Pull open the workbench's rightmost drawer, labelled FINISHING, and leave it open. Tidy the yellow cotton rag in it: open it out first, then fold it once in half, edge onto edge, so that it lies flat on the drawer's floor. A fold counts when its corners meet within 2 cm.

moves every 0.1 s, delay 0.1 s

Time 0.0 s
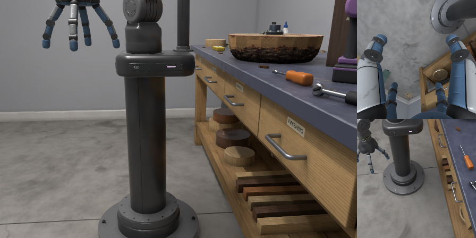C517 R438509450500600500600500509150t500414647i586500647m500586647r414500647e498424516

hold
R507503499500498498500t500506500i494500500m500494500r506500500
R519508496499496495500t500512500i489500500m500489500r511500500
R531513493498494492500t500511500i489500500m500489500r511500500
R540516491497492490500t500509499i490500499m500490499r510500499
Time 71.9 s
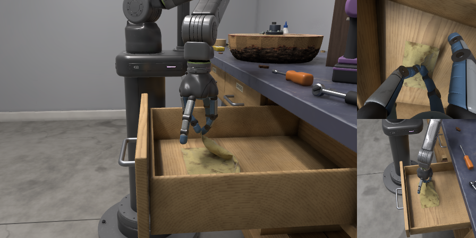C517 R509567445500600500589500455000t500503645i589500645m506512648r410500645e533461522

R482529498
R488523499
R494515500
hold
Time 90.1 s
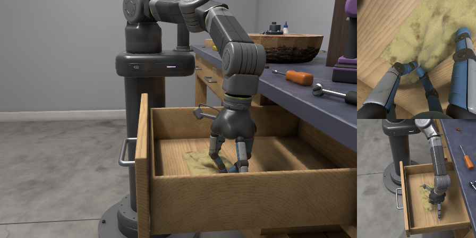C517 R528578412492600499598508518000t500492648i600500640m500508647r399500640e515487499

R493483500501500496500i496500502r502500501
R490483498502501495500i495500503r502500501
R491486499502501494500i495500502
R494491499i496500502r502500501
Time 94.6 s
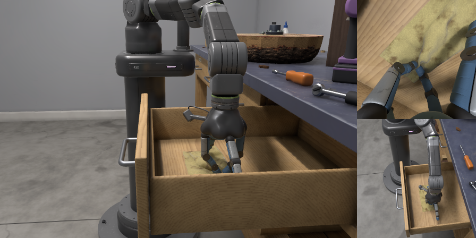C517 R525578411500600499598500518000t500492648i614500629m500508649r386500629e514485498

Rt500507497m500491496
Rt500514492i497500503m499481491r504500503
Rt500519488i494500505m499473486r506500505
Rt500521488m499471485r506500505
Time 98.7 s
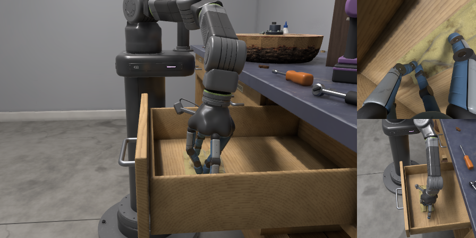C517 R514576409486599499598514512000t500492649i589500645m501505651r410500645e513487497

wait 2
Rt500519489i501500500m499472484
Rt500511492i506500498m499482490r493500497
Rt500497496i517500491m499504498r486500492
Rt500485499i518500489m499517498r480500487
Rt500487498i518500487m499514494
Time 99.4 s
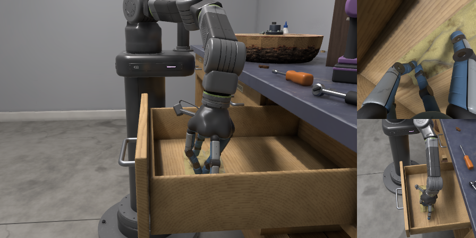C517 R514576409486599499598514513000t500490647i600500640m501505651r401500640e513487497

Rt500489500m499521497r490500493
Rt500497500m500510499r495500496
Rr496500497
Rr497500498
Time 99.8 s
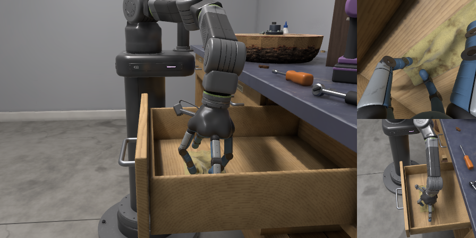C517 R514576409486599499598514513029t500477646i613500630m500522646r389500631e513487497

Rm500499500
hold
hold
R501490501t500495500m500506500
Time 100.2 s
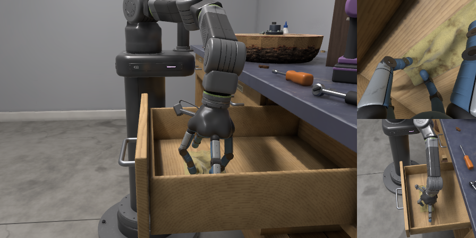C517 R514576409486599499598514513028t500478647i614500629m500522647r385500629e513487497

R503479503501499499500t500489500m500511500
R509470512501496498500t500485500m500515500
R513471525502492496500
R519476537502487494500
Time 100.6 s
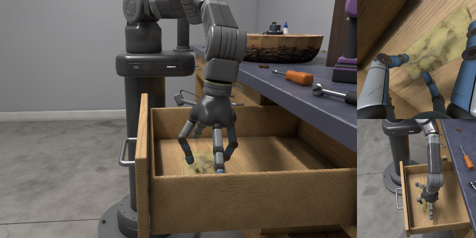C517 R517567412489599499598511517056t500463647i614500629m500535647r386500629e518479501

R520482542502485494500
R521487542502485494500
R519489539502487495500
R516491532502489495500
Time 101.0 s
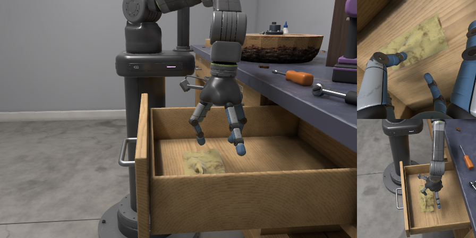C517 R524562425496600499594504533060t500462647i614500629m500538647r386500629e526469510

R513493526502491496500
R508495516501494498500
hold
hold
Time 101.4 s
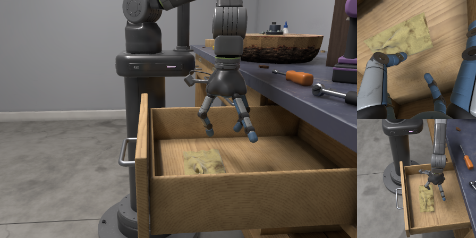C517 R528560433500600500591500542060t500462647i614500629m500538647r386500629e530462517

R500500500
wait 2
Rt500493502i497500503m500507502r504500503
Rt500481503i488500509m500523504r513500509
Rt500466502i478500514m500535502r521500513
Rt500464499i476500514m500538498r523500513
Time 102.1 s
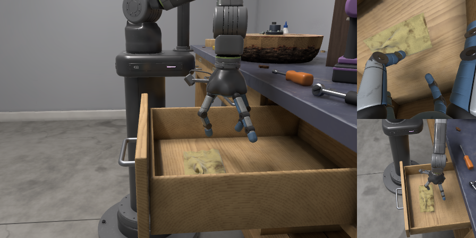C517 R528560433500600500591500542076t500454649i611500632m500546649r391500634e530461518

Rt500472496i483500509m500528496
hold
Rt500494498
hold
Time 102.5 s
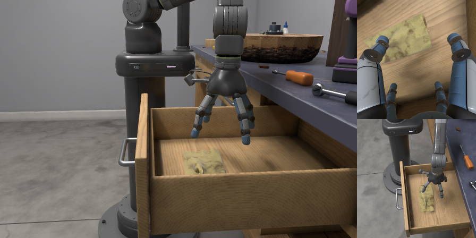C517 R528560433500600500591500542150t500416647i588500646m500584647r412500646e530461518

hold
R498502498500495500500t500506500i495500500m500496500r505500500
R495503496500490500500i494500500m500495500r506500500
R492506494500484500500t500505500i495500500r505500500
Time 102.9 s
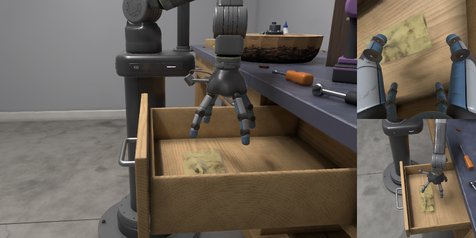C517 R528560433500600500589500545150t500417647i583500647m500583647r417500647e530462517

R490507493500481499500t500503500i496500500m500496500r504500500
R488508493500479499500t500501501i495500501m500496501r505500501
R488507493500478500500t500510502i483500503m500483503r517500503
R488507492500478500500t500501500i499500500m500501500r501500500
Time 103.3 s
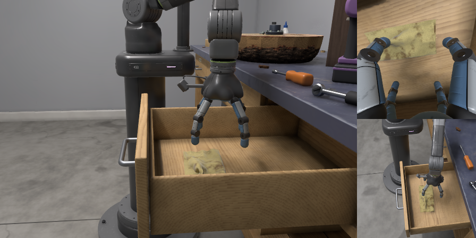C517 R525562431501600500578499562142t500421647i578500647m500579647r422500647e528462514

R488508493500478500500t500506501i490500501m500490501r510500501
R487508492500478500500t500496499i508500498m500507498r492500498
R488507492499478500500t500497499m500505498
R488507492499478500500i508500498
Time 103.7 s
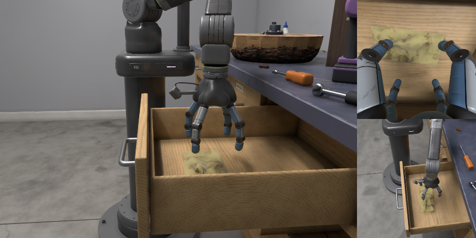C517 R520565428500600501556499583132t500425648i572500648m500573648r428500648e524463510

R489507492500478500500i503500499r497500499
R488508492500478500500
R489508493500478500500
R489507493500479500500
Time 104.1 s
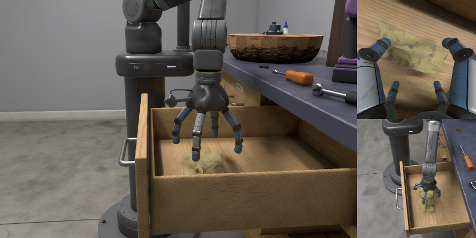C517 R515568426500600500531500595139t500422647i578500647m500578647r423500647e521464506

R490506494500481500500
R491506494500483500500
R492505495500486500500
R494504496500489500500
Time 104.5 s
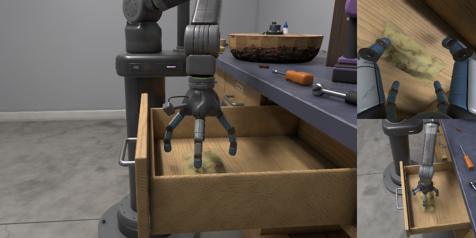C517 R512570424500600500510500600139t500422647i578500647m500578647r423500647e519464504

R495503497500492500500
R498502499500495500500
hold
hold
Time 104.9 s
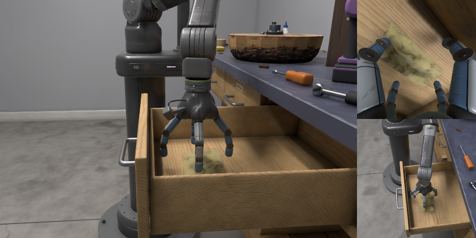C517 R510571423500600500498500600139t500422647i578500647m500578647r423500647e517465503

hold
R500509500
R500517500
R500522500
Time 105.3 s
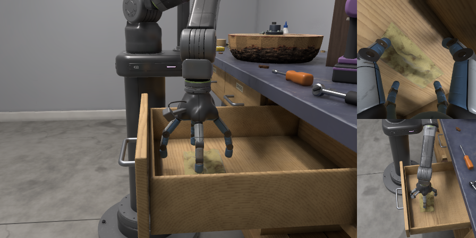C517 R510574423500600501498499600139t500422647i578500647m500578647r423500647e517466502

R500518499
R500511500
R500505500
hold
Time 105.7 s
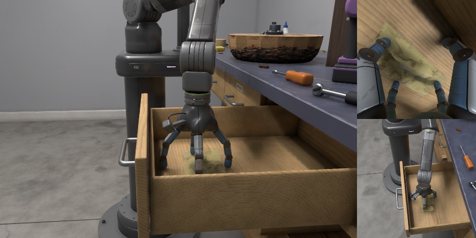C517 R510578423500600500498500600139t500422647i578500647m500578647r423500647e517469501

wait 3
R500502500
hold
R500503500
hold
Rt500501500
Rm500499500
hold
R500503501
hold
hold
R501503500500500500500t500495500i506500500m500504501r494500500
R502503500500499500500t500490500i508500500m500509501r491500500
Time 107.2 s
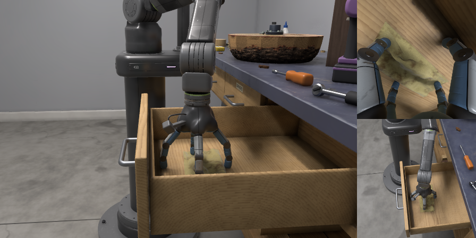C517 R510579423500600500498500600140t500422646i578500647m500578646r423500647e517470501

R503503500t500490499i507500500m499509500r493500500
R503504500t500492499m499508499
R502504500499500500500t500496499
R502503500
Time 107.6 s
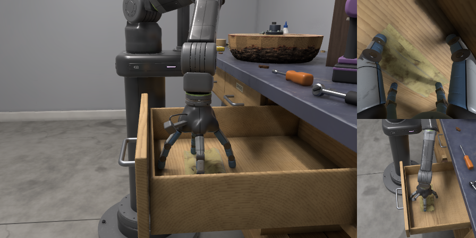C517 R511579422500600500497500600150t500412646i586500646m500586647r414500646e517470501

Rt500500499
Rt500501500
Rt500501500m499499499
Rt500502500
